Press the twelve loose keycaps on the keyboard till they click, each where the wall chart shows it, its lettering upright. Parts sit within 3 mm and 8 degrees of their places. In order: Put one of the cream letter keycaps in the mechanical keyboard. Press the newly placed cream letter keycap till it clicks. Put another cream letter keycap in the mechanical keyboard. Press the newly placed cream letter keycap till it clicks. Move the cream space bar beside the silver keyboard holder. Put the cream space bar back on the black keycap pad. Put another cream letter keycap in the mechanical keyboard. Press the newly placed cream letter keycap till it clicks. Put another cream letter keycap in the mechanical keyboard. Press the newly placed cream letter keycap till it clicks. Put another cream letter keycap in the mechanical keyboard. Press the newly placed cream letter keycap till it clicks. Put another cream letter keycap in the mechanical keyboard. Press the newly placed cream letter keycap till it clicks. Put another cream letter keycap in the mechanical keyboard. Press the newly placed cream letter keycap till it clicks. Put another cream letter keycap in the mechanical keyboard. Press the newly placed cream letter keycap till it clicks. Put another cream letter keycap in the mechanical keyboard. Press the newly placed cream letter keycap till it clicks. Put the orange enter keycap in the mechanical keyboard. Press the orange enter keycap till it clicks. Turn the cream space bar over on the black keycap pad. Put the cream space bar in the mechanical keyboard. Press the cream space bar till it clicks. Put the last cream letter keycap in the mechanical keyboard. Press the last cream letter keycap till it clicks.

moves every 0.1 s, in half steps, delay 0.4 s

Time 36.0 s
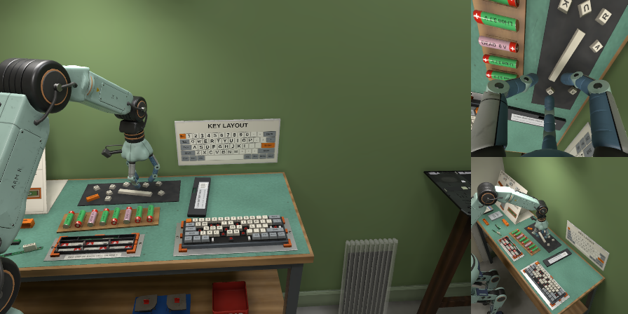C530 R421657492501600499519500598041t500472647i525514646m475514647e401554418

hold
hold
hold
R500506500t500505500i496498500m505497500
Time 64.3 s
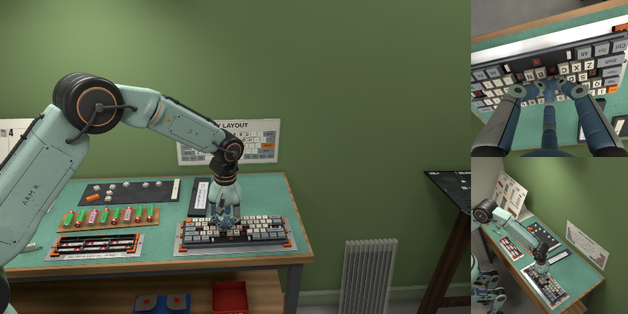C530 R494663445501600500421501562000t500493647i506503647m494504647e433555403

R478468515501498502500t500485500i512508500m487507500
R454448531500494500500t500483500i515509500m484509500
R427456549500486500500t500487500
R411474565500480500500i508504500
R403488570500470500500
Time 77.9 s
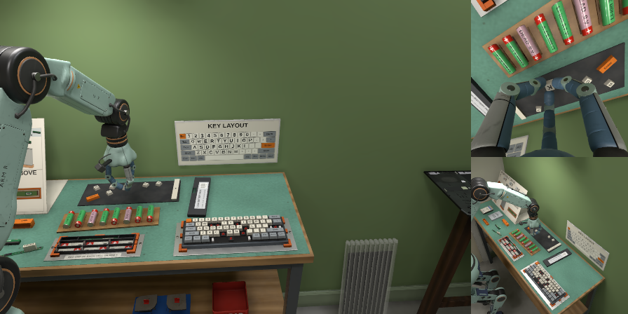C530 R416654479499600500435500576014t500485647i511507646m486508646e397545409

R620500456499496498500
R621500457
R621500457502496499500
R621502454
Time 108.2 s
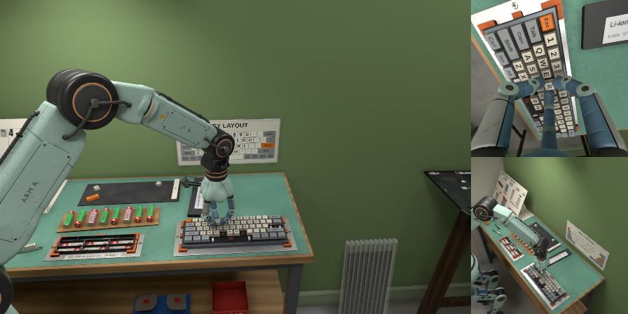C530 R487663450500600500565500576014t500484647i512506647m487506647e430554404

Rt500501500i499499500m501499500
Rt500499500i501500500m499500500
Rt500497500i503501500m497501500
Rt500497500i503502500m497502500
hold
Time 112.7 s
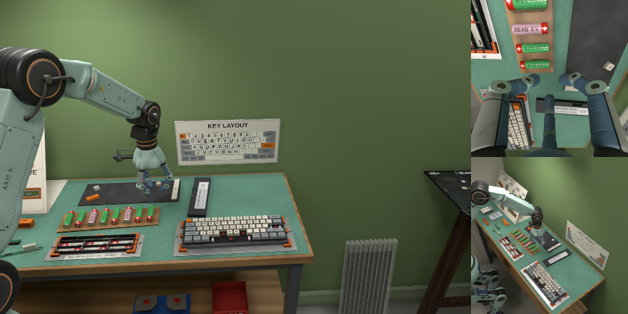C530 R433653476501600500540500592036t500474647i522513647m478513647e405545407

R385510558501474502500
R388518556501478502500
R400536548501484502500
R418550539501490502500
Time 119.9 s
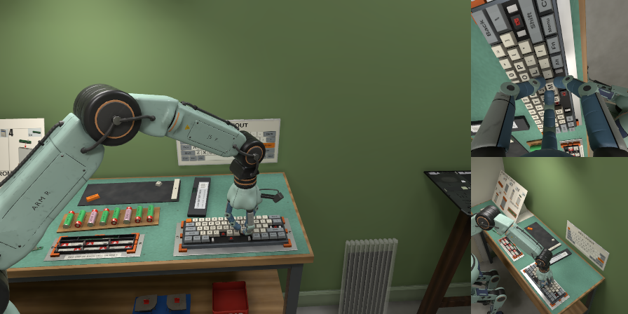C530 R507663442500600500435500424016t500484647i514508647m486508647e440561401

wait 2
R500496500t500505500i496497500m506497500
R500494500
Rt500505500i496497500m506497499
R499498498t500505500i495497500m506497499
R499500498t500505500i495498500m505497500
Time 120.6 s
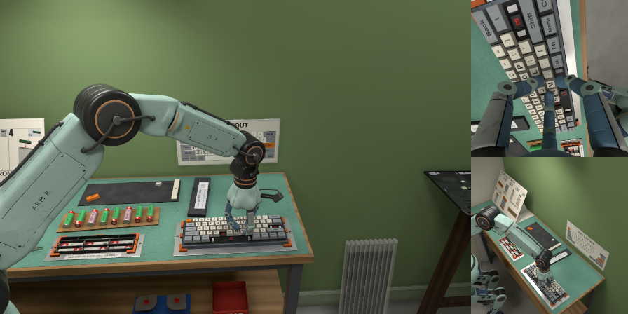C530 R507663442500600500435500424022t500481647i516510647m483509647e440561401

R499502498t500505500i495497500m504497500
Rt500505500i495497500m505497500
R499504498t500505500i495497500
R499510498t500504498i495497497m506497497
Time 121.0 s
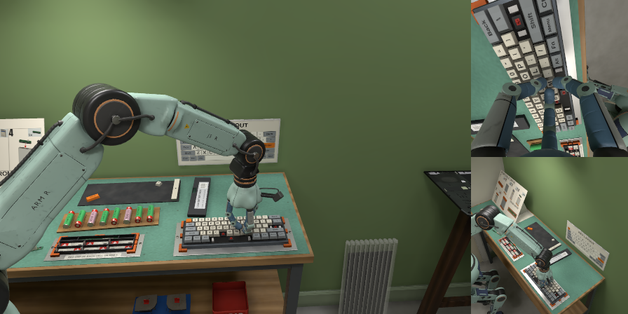C530 R506662441500600500435500424009t500487647i512506647m490506647e440560401

R500516500t500506497i493496496m507496496
R500524500m507496496
R500528500t500508496i491495495m510494495
R500528500
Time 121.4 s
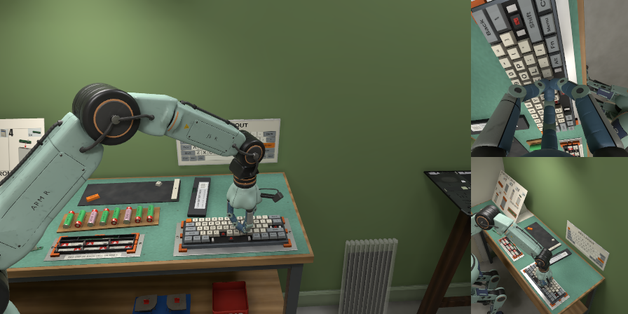C530 R506662441500600500435500424000t500492648i507504648m493504648e440560401

hold
Rt500507497
hold
R500524500m509495496
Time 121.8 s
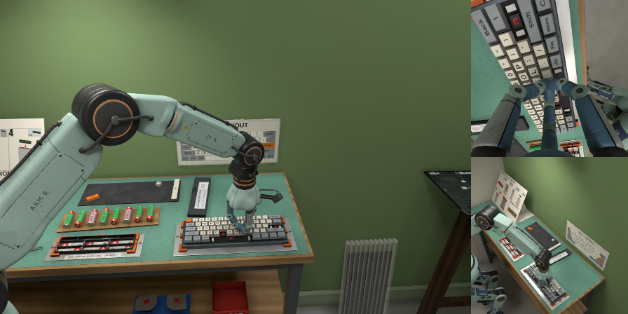C530 R506663441501600500435501424000t500493647i507504647m494503647e440560401

R500508500t500500499i498499498m503498498
R494488502t500488500i509506500m490505500
R469464511500498500500t500485499i517510500m482510500
R438446523500494500500t500482500i517510500m482510500
R407456534500486500500t500488500m488507500
R390478541500478500500
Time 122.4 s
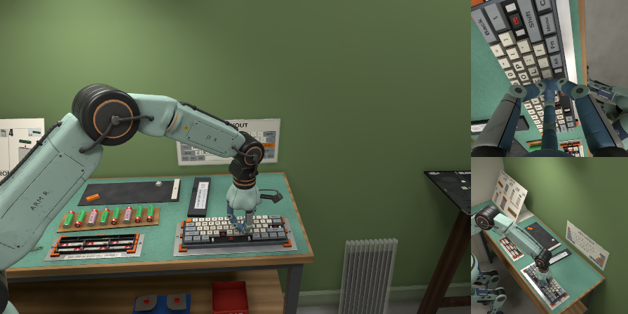C530 R506663441500600500435500424000t500493647i507504647m494503647e440560401

R383490545500470500500
R380496544498462501500
R380498544499456503500
R380500544501454502500
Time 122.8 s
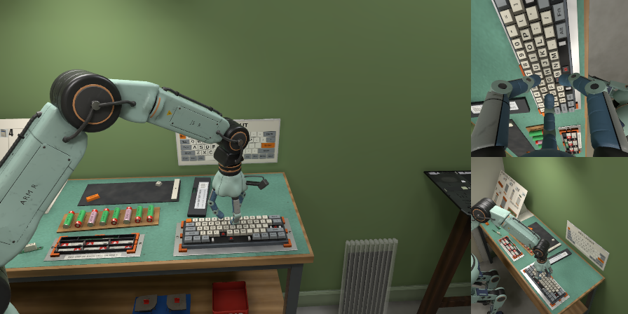C530 R493654446500600500439500420036t500474646i523513646m477513647e430552401

R380500544501452502500
R379500546499452503500
R380500544499454503500
R380500544501454502500
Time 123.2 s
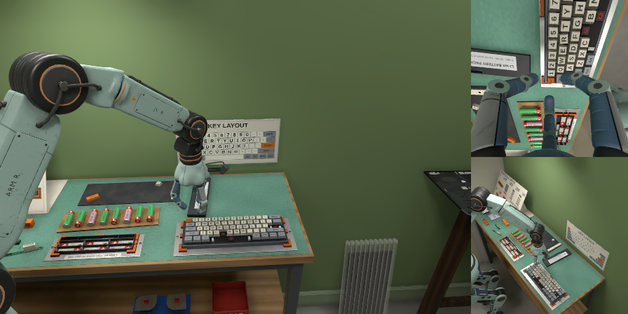C530 R467653456501600500464500407041t500472647i525514646m475514647e416545401

R379500546501452502500
R382500543501454502500
R382502543500454500500
R382504546498456501500
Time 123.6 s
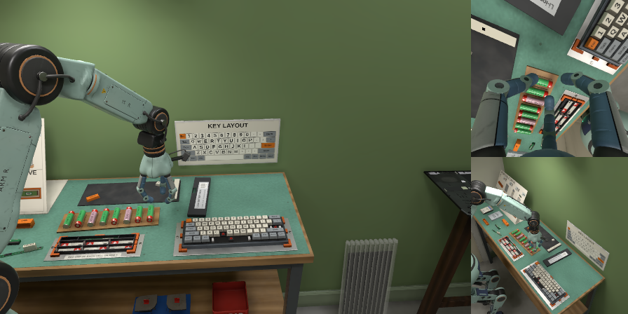C530 R441653465500600500498500400041t500472647i525514646m475514647e405542402

R380510547499460503500
R387518543501468502500
R400534538501478502500
R418550531501486502500
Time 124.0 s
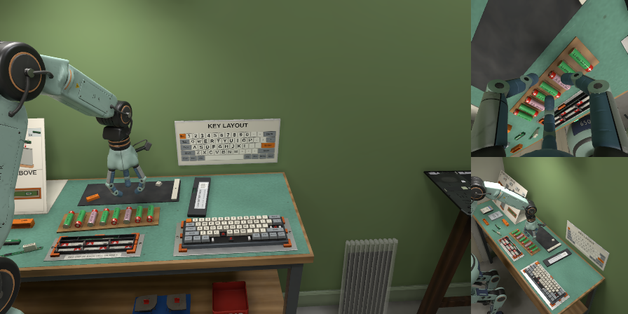C530 R414653475501600500534500406041t500472647i525514646m475514647e396542405

R450554519
R478546507501498502500
R496526501
hold
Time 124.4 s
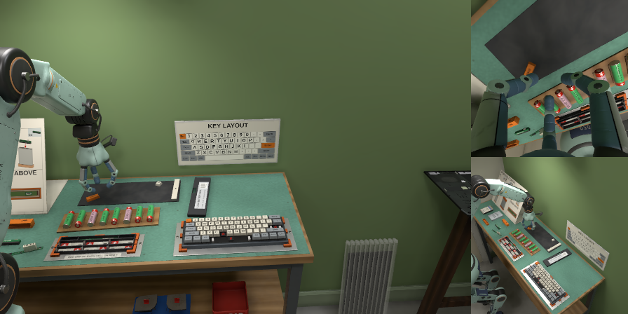C530 R389657484501600500556499417041t500472647i525514646m475514647e388546412

hold
hold
R501508502t500505500i496498500m504498500
R501514502
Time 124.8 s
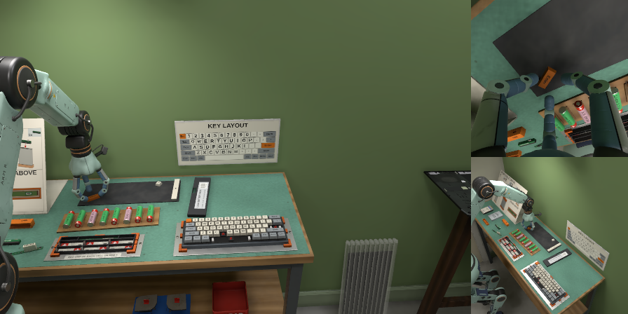C530 R382667487500600500559500419041t500472647i525514646m475514647e385551418

R501514502t500505500i496498500m504498500
R501512502t500505500i496498500m504498500
R500508500t500505500i496498500m504498500
R500504500t500505500i496498500m504498500
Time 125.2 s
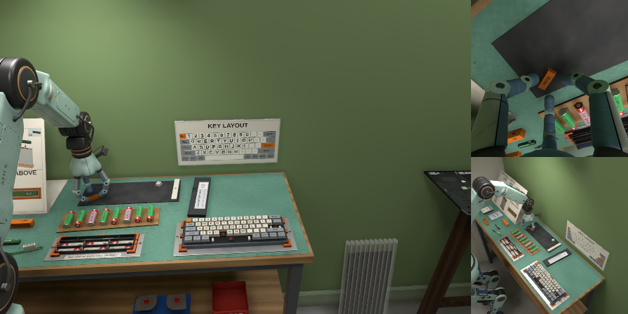C530 R382668487500600500559500419037t500474647i523514646m477513647e386552418

Rt500505500i496498500m504498500
Rt500505500i496497500m504497500
Rt500499500i496497500m505497500
Ri495497500m505497500
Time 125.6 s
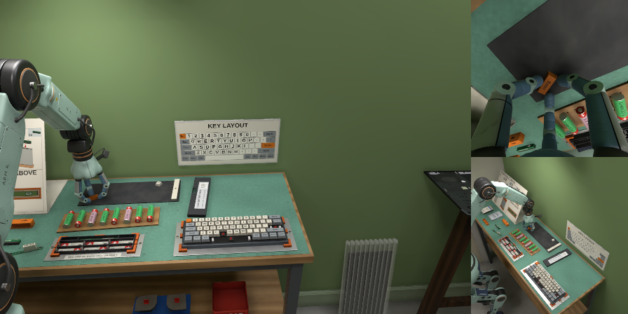C530 R382670487500600500559500419026t500481647i519511646m482511647e386553420

Rt500499499i495496499m506496499
Ri495496499m507496499
Ri495496500m507496499
Ri495497500
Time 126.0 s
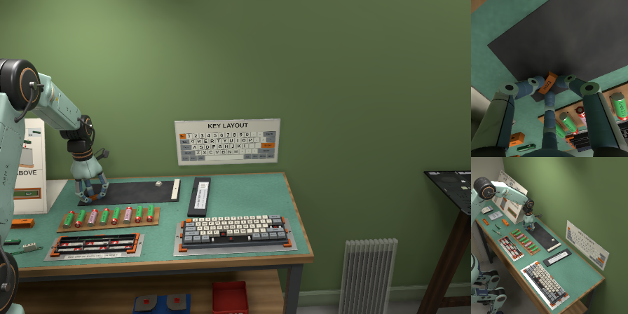C530 R382670487500600500559500419021t500481647i516510647m484509648e386553419

Ri499499500m507496499
Ri500500499m507495499
Rm508495498
Rt500504498i494496497m507496496
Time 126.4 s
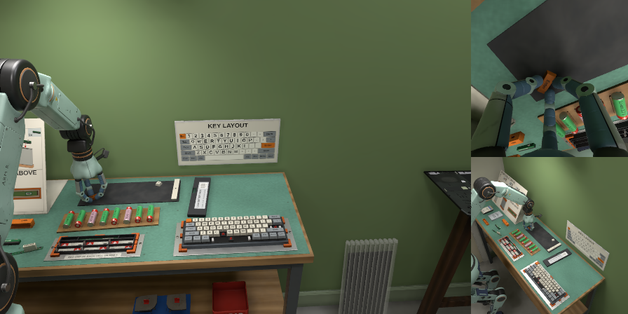C530 R382670487500600500559500419016t500479647i511507647m488507648e386553419

R501502502
R503484501
R506462498m502497498
R529442493500494500500
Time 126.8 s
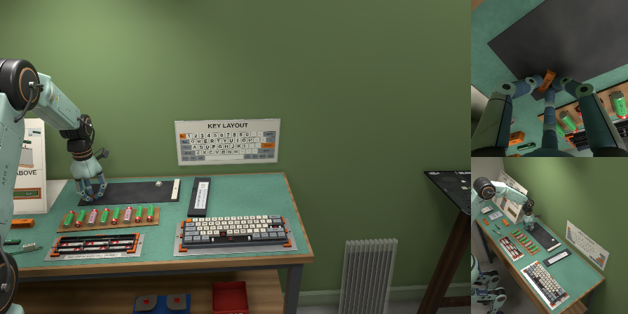C530 R382670487500600500559500419013t500479647i510507647m491506649e386553419

R559432484500488500500
R591444477500476500500
R611464471500462500500
R617482469498448501500
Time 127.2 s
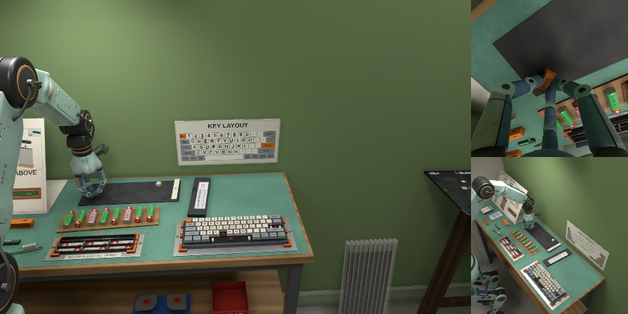C530 R383664487500600500560500420010t500479647i507505646m493506647e386551417

R617492469498440501500
R618496471500434500500
R614498472502430499500
R609500472501430497500
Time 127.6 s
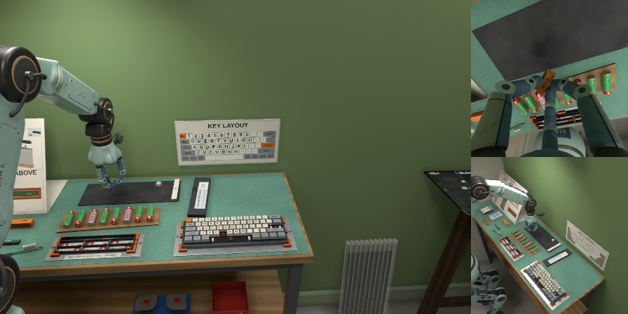C530 R404654481500600501576501435010t500479647i507505646m493506647e393544409

R607502473499430498500
R611502471500428500500
R611500471500430500500
R611500471499430498500
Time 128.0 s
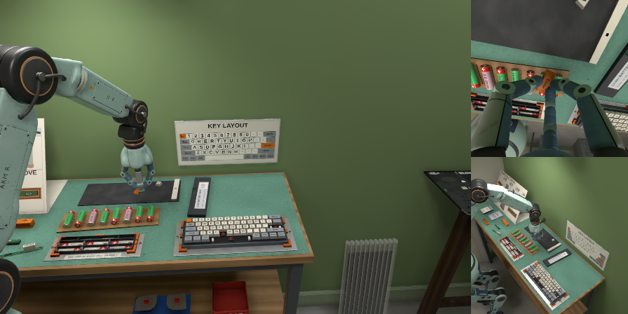C530 R430653475499600501598501480010t500479647i507505646m493506647e401544407

R607500473499430498500
R609500472502430499500
R611500471502430499500
R611500471500430500500
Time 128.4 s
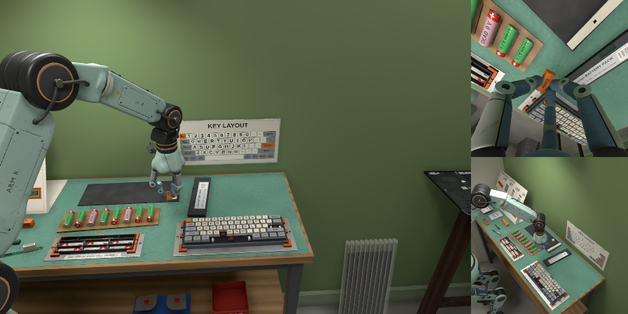C530 R454653469499600500594501533010t500479647i507505646m493506647e411546406

R611502471500430500500
R614502472502430499500
R618502471501432497500
R620504470499442498500
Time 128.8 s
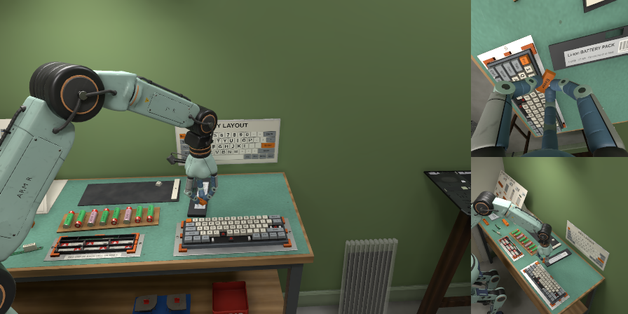C530 R479653462500600500565500576010t500479647i507505646m493506647e422552406

R620510470500452500500
R615520471502466499500i498496499m501497499
R601528475501478497500
R565534485501490497500
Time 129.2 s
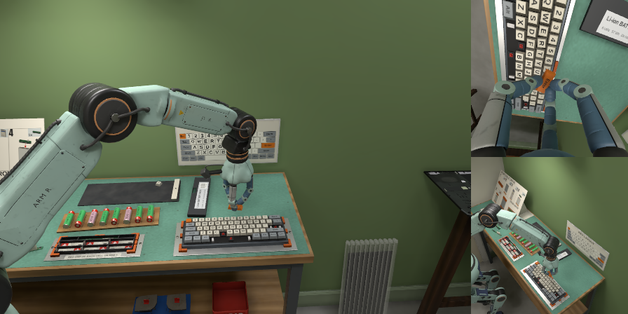C530 R504653456500600500519500598010t500479647i507505646m493506647e437562406

R532538493
R511526498
R503512501
R500504500500498500500
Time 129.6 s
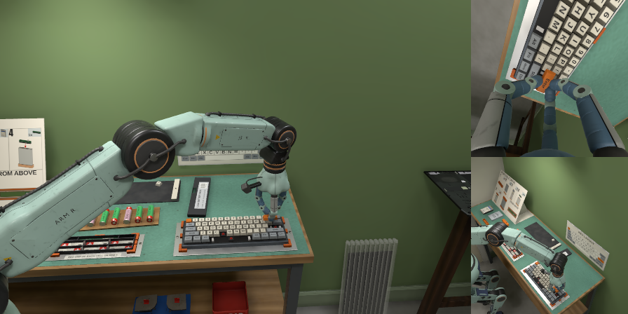C530 R528658450499600500496500600010t500479647i507505646m493505647e454581404

R500502500
hold
hold
Rt500502499i499498499m501499499
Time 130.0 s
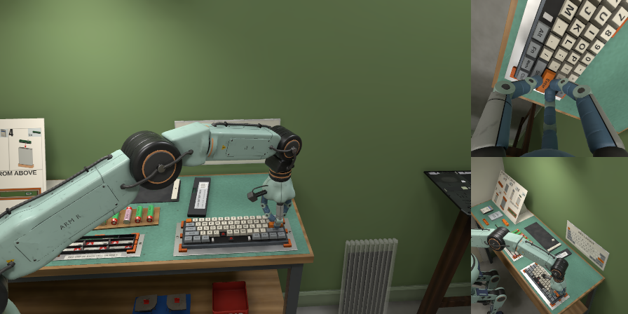C530 R530663449500600500496500600010t500479647i507505646m493505647e457587404

Rt500501500i499500500m501500500
Rt500498500i502501500m498501500
Rt500496500i504502500m496502500
Rt500492500i513507500m487507500
Rt500494500i512506500m487507500
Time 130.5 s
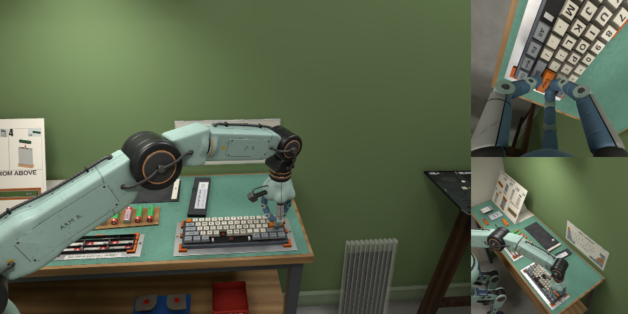C530 R530663449500600500495500600010t500479647i507505646m493505647e457587404

Rt500500499
Rt500504500m493503500
Rt500505500m498500500
hold
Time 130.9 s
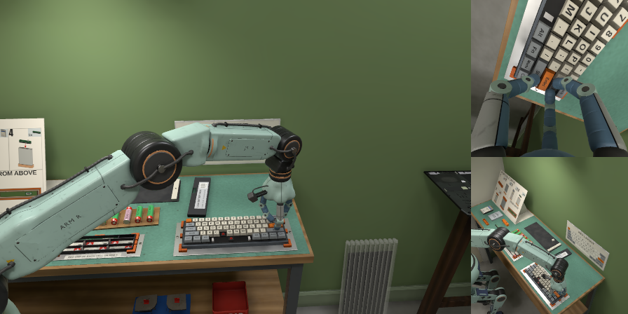C530 R530663449500600500495500600024t500473647i514509646m486509647e457587404

Rm501499500
hold
hold
R500496500t500505500i496497500m504497500
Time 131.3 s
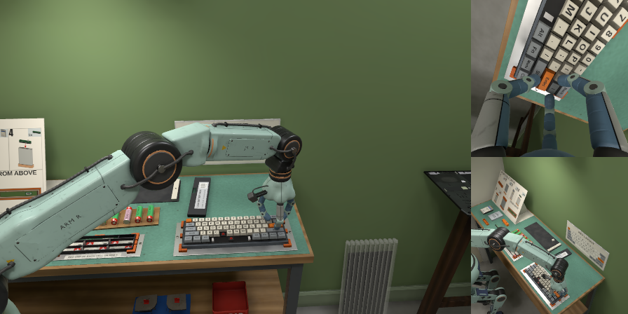C530 R530663449500600500495500600033t500476647i520512646m478513647e457587404

R500492500
Rt500505500m504498500
R501498497t500505500i496498500m505498500
R499500496t500505500i496498500m505498500
R501500494t500505500i496498500m505497500
R501502494t500505500i496498500m505497500
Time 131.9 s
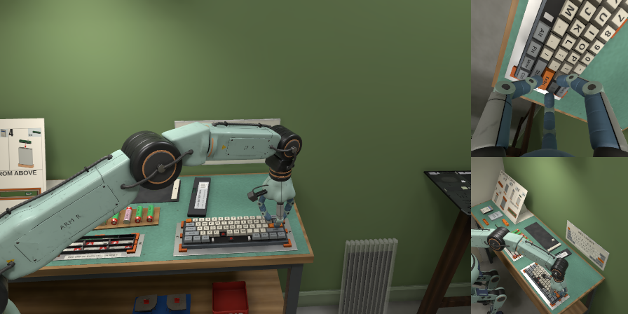C530 R530662449500600500495500600025t500480647i518510647m482510647e457587404

R501502494t500505500i496498500m505497500
R499500496t500505500i496497500m505497500
Rt500505500i496497500m505497500
Rt500505500i495497500m505497500
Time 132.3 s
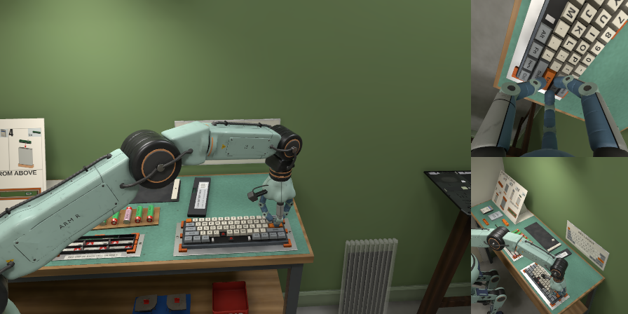C530 R530662449500600500495500600014t500486647i513508647m487508647e457586404

R500502500i495498500
R500504500t500503499i497499499m504498498
R500506500500502500500t500506497i494496496m507495496
R500506500500508500500
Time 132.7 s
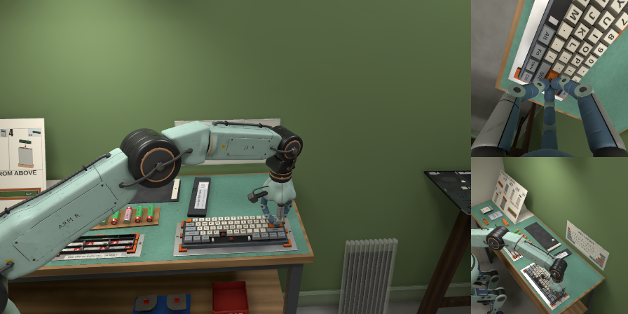C530 R530662448500600500495500600002t500492647i509505647m492505647e457585403

R499506498500512500500t500506497
R499512498500510500500t500508496i491495495m510494494
R499516498
R500524500m509494495
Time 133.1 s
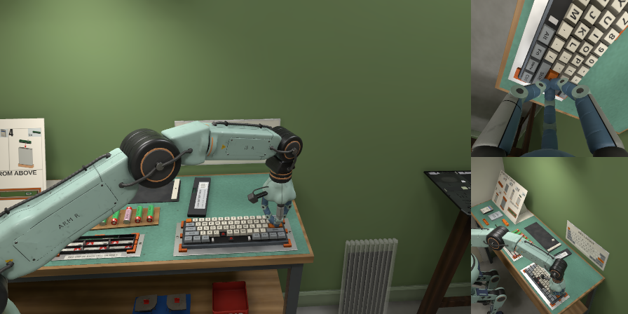C530 R530662448500600500496500600000t500493648i507504647m494504648e457585403

R500530500
R498530501
hold
hold
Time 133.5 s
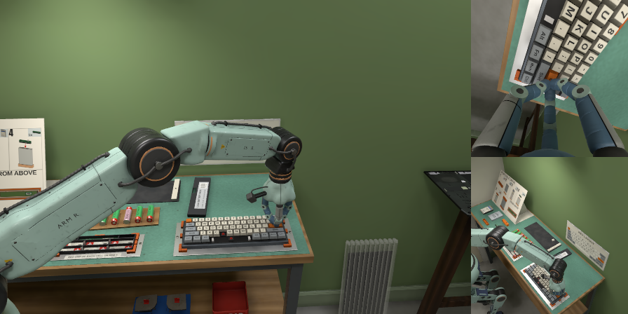C530 R530663447501600501502499600000t500494647i507504647m495504647e457584403

R499512498t500503498i495497497m505496497
R495492503t500487501i509505500m490504500
R475466517499494503500t500469501i525514500m474514500
R451446535500486500500t500466500i528516500m470517500
R428456554500470500500t500476499i523513500
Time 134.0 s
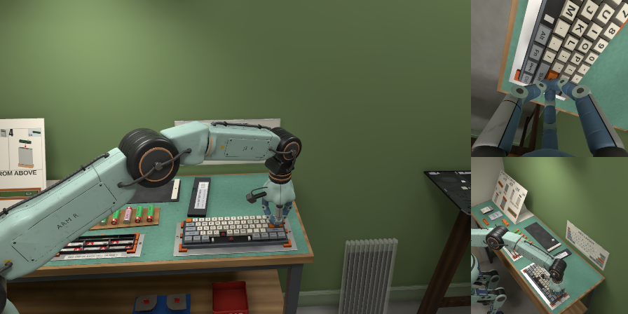C530 R530663447501600501502499600000t500494647i507504647m494505647e457585403

R414476565498454501500
R410488568500440500500
R414494565500434500500
R418498560501434502500
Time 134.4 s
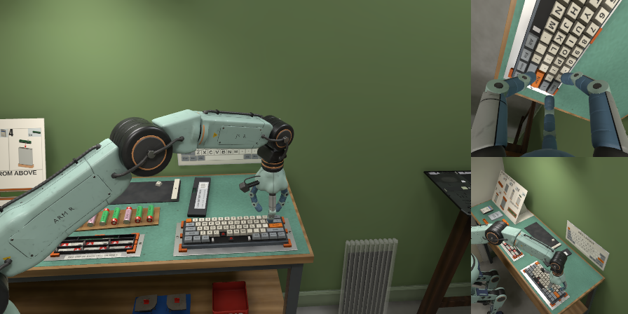C530 R523655453501600500494500600054t500463648i529517647m471517647e453579405

R419500562501434502500
R419500562500434500500
R417500563500432500500
R418502560500434500500
